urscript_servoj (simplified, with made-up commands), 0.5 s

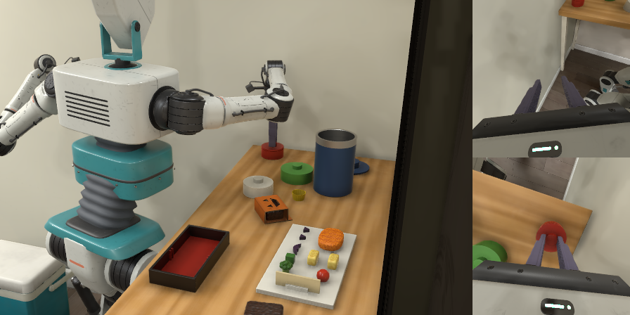R joints 82 19 -72 58 -105 98 -79, 598 -162 55, 0 0 -100, 90 43 0, 29. L joints -31 43 68 134 -80 98 -29, 301 380 134, 52 -43 -74, -64 -77 0, 52. Torso joints 337. Base. Camera -935 -1092 707, 76 54 -37, 58 -82 0
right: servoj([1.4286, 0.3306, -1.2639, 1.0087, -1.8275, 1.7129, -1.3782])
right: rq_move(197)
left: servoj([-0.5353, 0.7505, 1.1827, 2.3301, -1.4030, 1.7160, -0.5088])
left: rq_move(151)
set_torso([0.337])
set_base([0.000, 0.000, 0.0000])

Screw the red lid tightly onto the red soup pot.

right: servoj([1.3984, 0.3216, -1.2250, 1.0062, -1.8715, 1.7237, -0.4257])
right: rq_move(255)
left: servoj([-0.5344, 0.7548, 1.1802, 2.3289, -1.4032, 1.7146, -0.5056])
